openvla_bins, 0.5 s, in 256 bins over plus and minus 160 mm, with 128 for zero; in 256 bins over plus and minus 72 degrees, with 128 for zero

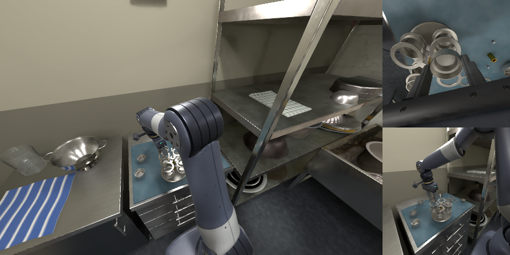R -151 119 681, 15 73 67, -54 -51 68, 53. Base. Camera 671, 0 -79 -61

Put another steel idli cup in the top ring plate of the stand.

127 128 129 128 128 128 101 128 128 128
